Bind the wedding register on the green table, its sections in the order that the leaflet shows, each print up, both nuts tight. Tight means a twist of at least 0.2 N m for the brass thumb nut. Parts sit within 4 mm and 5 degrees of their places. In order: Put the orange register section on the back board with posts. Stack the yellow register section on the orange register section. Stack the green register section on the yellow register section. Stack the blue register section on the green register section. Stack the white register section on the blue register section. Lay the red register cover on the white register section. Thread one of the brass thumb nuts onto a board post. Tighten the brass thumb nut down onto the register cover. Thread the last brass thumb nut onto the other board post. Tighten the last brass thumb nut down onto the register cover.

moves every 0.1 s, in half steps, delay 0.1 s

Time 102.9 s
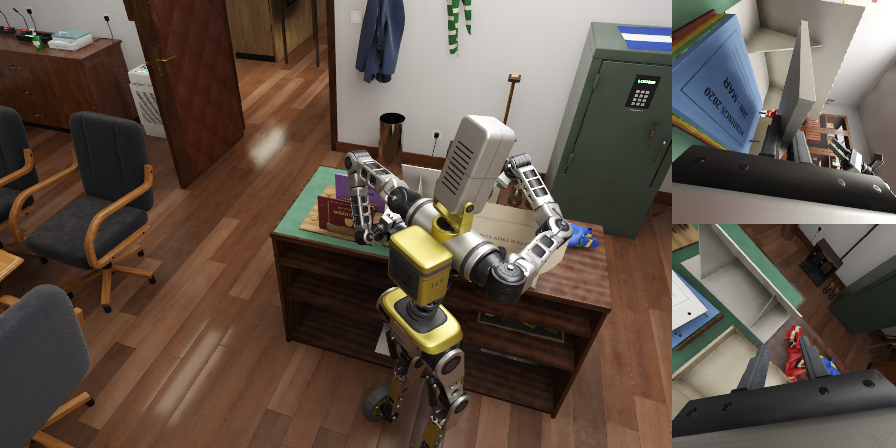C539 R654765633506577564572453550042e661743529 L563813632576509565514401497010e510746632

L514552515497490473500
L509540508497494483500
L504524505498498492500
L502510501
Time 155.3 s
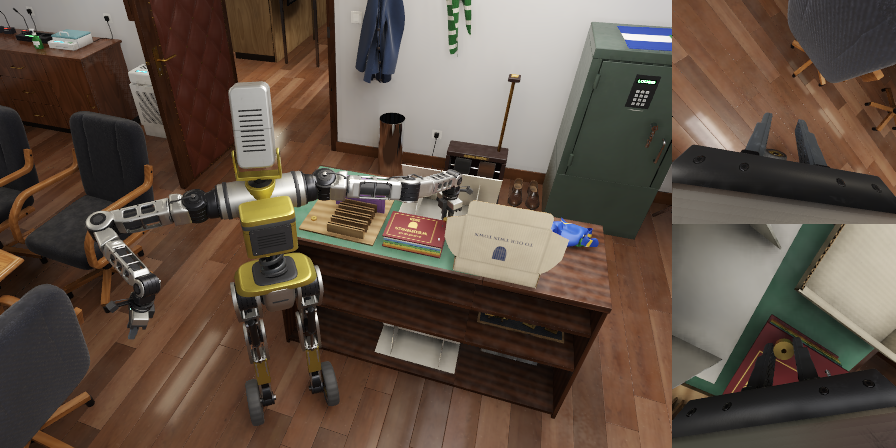C539 R608824646500600500546500411026e557749599 L328805488454589492466491594033e305742544

R487508494
R483510493
R485510494
R492508497
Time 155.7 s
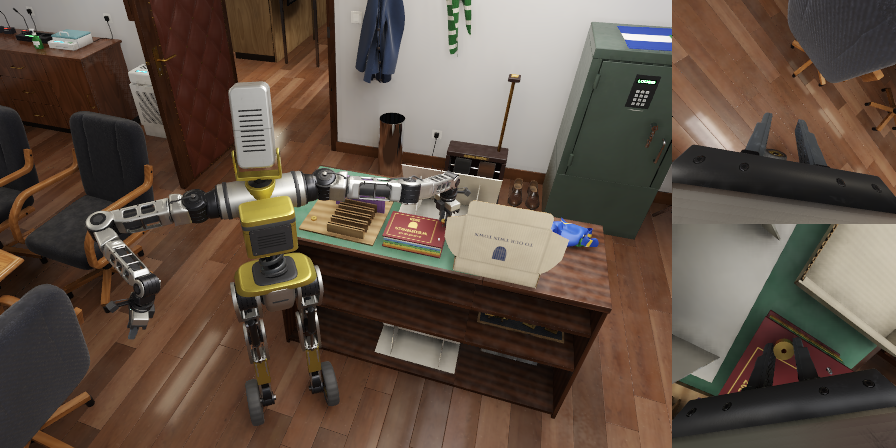C539 R605826644501600500546500411026e557749595 L328805488454589492466491594033e305742544

R497506501
R499506502
R500508500
R500510500
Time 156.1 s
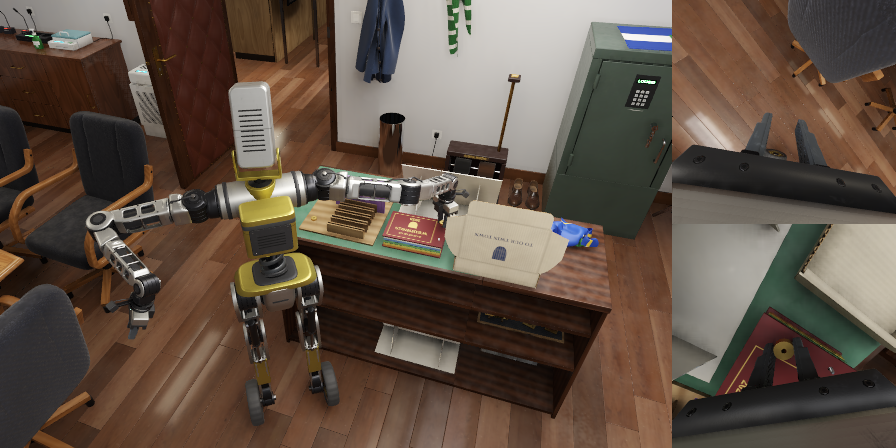C539 R605827644500600500546500411026e557749595 L328805488454589492466491594033e305742544

R500510500500526500500e501508503
R500512500500572500500e498506499
R501514498500604500500e501506503
R501516498502614501500
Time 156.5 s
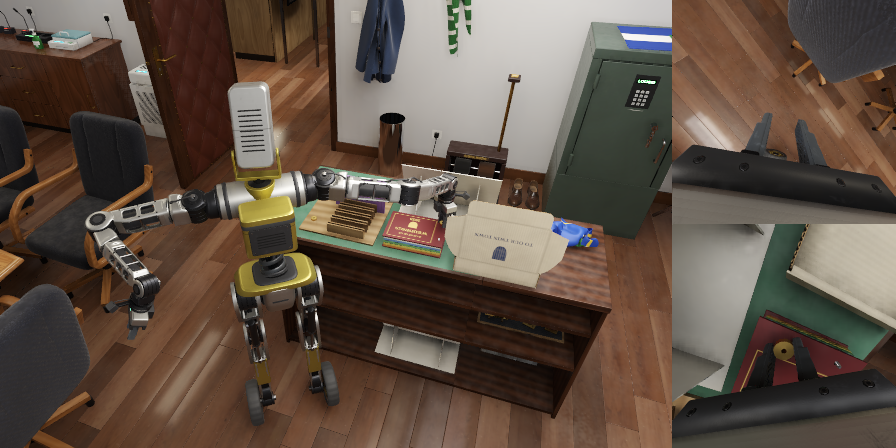C539 R605827645502600500512500401026e557750595 L328805488454589492466491594033e305741544

R499518497501616503500
R499518497501616503500
R499516497499616502500e499502504
R499514497499616502500e499506502
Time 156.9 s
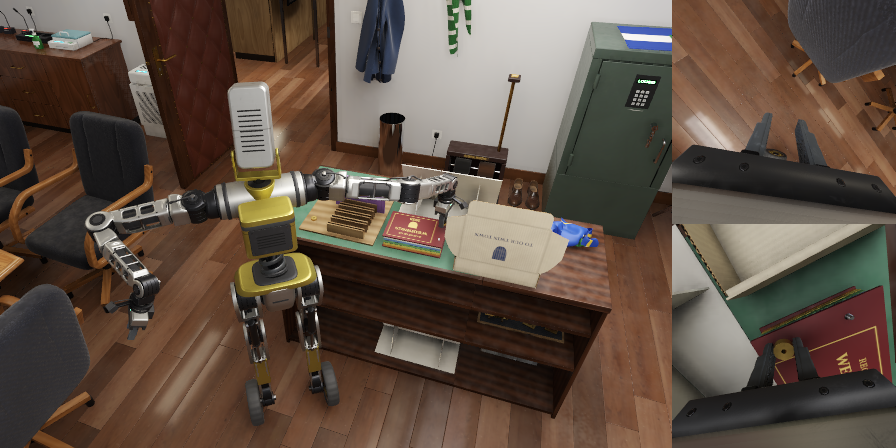C539 R605829644501600499424500435026e557749597 L328805488454589492466491594033e305742544

R497504501500616500500e501500503
R498504499500614500500
R497504501500614500500
R497504501500616500500e502500504
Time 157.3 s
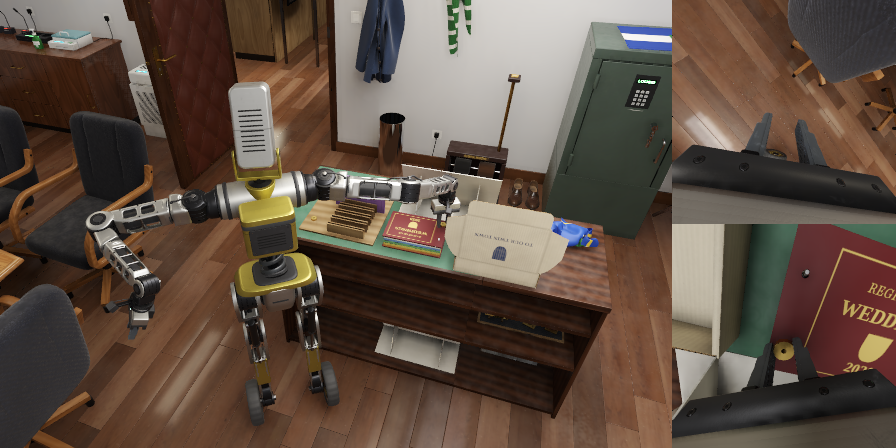C539 R605829644500600499400500506025e557748598 L328805488454589492466491594033e305742544

R497504501500616500500
R497504501500614500500
R497504501500614500500e500498500
R497504501500616500500
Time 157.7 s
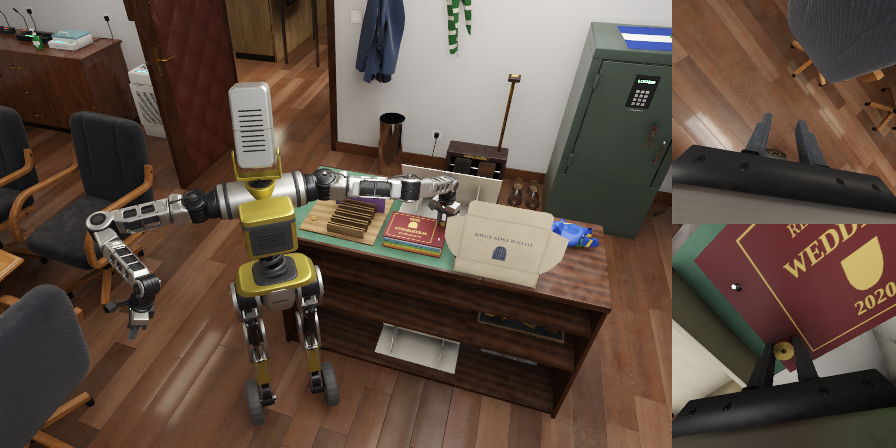C539 R605829644500600500450500587025e557748598 L328805488454589492466491594033e305742544

R497504501500616500500
R497504501500614500500e500498500
R497504501502614501500
R496504502502614501500
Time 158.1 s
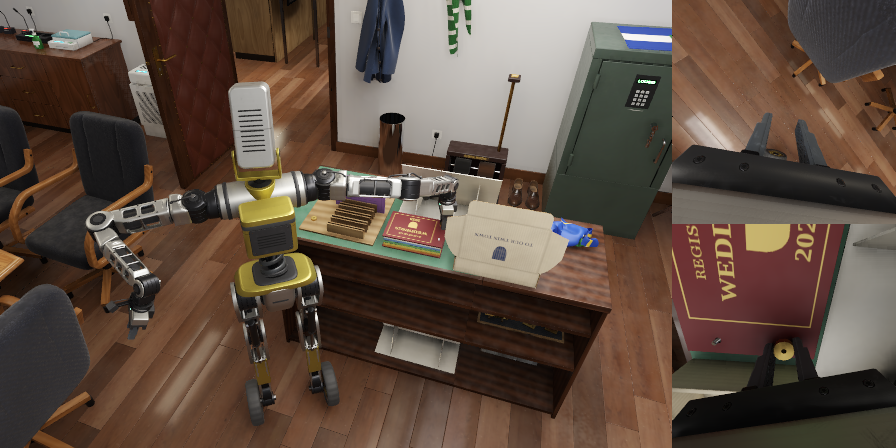C539 R605829644500600500524500597025e557746598 L328805488454589492466491594033e305741544

R496504502501614503500e501496503
R496504502502616501500
R496504502500616500500
R496504502502614501500e502498501
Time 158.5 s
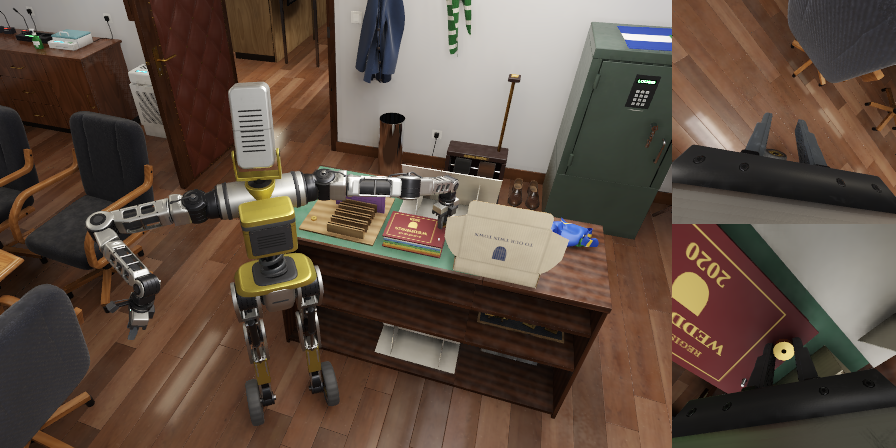C539 R605829644500600500594499533025e557745598 L328805488454589492466491594033e305742544

R498504503502614501500
R498504503502614501500
R499504502500588500500e501500503
R499504502500542500500
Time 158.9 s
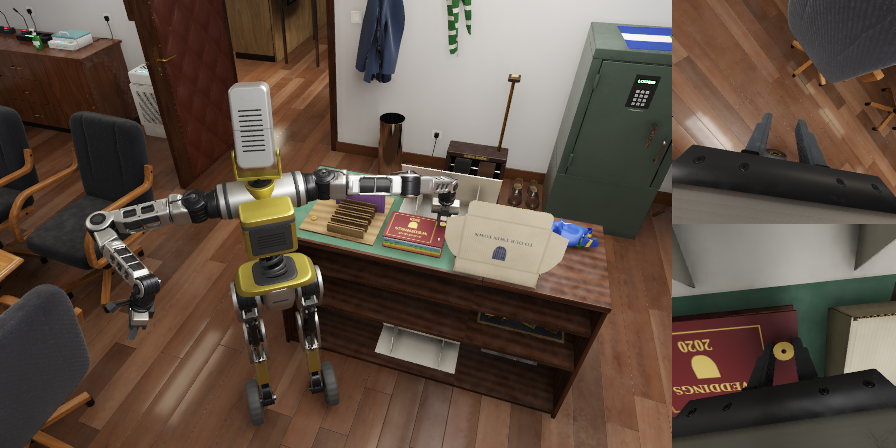C539 R605829644501600501592499462025e557744599 L328805488454589492466491594033e305741544

R499504502502512501500
hold
hold
R500500500500500500500
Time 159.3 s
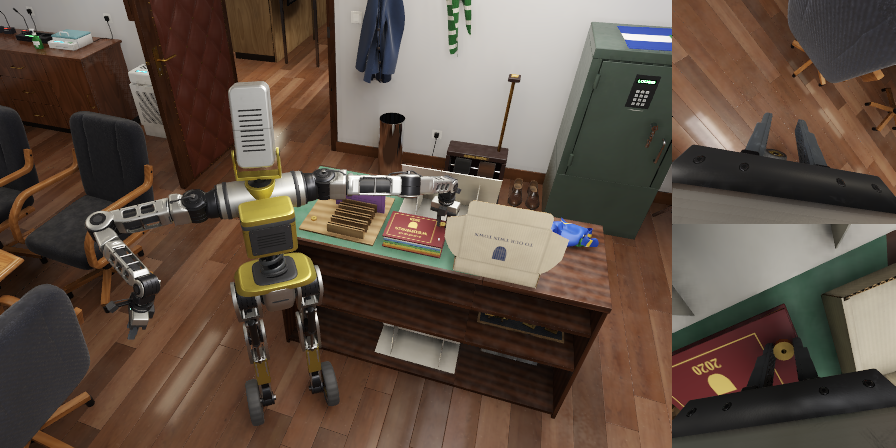C539 R605829644501600501588500452025e557744598 L328805488454589492466491594033e305741544

hold
hold
hold
R500502500500500500510
R500502500500500500508
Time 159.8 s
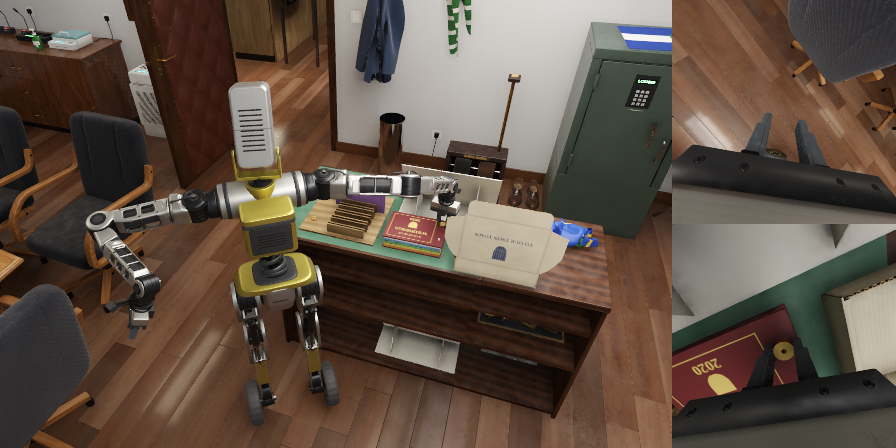C539 R605829644501600501587500452025e557744598 L328805488454589492466491594033e305741544

hold
hold
R500500500500482500500
R499500502500440500500
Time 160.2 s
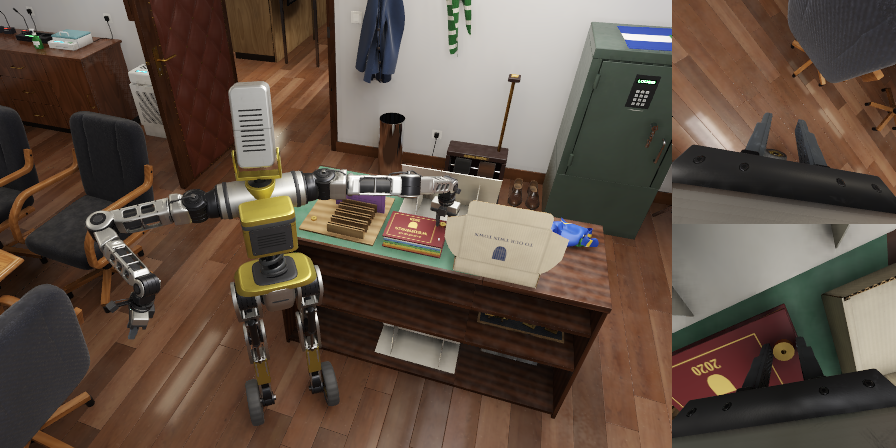C539 R605829644501600501588500453033e557744598 L328805488454589492466491594033e305741544

R499502502500406500500
R498502499499394502500e498510496
R499500497500392500500
R500500500500392500500
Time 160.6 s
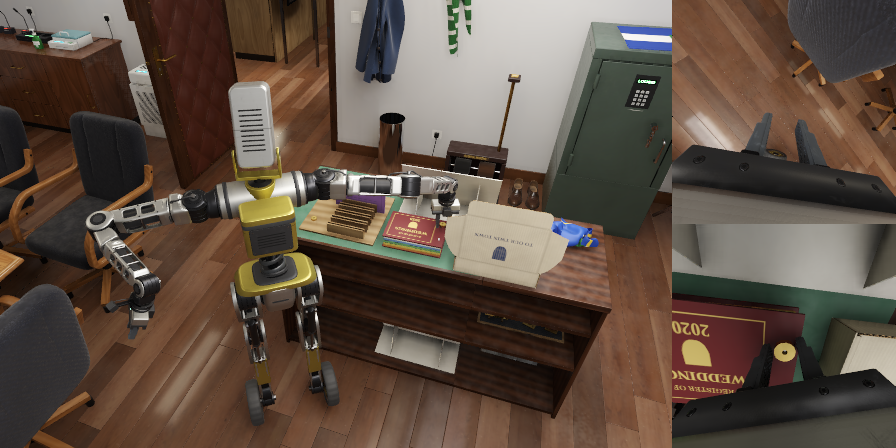C539 R605830644500600501595500531033e557746598 L328805488454589492466491594033e305742544

R500500500498390499500e500508500
R500500500500392500500
R501500498500392500500
R501500498500392500500
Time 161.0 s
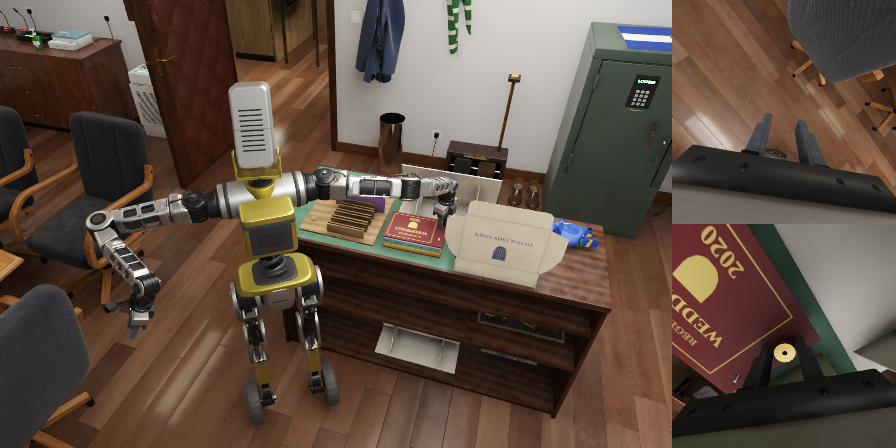C539 R605829644500600500541500591033e557746598 L328805488454589492466491594033e305741544

R500500500500392500500e498504496
R500500500500392500500
R500500500500392500500e499510497
R502498501501392498500
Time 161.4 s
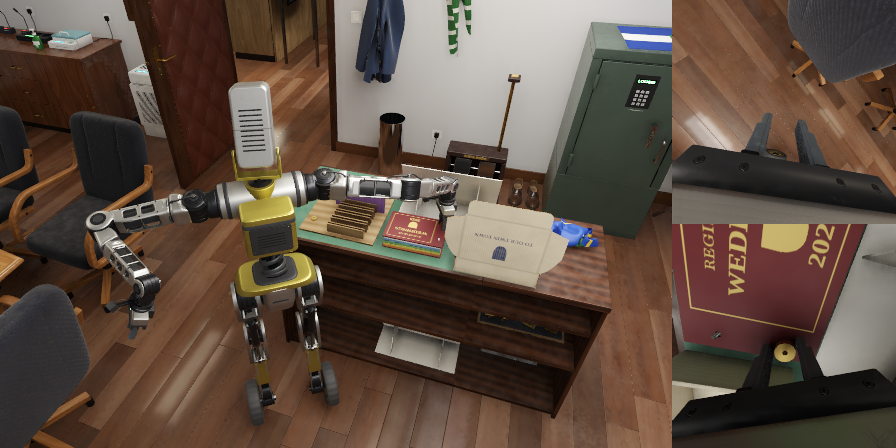C539 R605829644500600500460500592033e557748597 L328805488454589492466491594033e305741544

R502500501501392498500
R500500500500392500500
R500500500500392500500e499506497
R500500500500392500500
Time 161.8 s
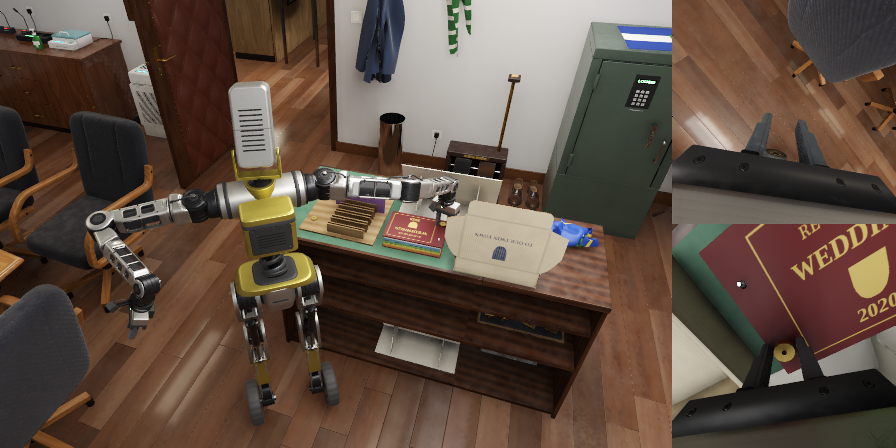C539 R605829644500600500409500542033e557748597 L328805488454589492466491594033e305741544

R500498500500392500500
R499498502500392500500e499508497
R499500502500392500500
R500502500500392500500
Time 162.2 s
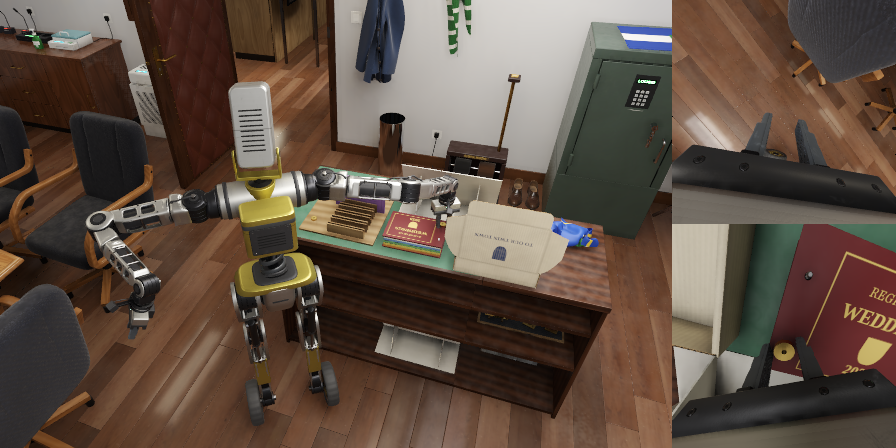C539 R605829644500600500412500452033e557749596 L328805488454589492466491594033e305741544

R501500498500392500500
R500500500500392500500e498504496
R500500500500392500500
R500500500500392500500
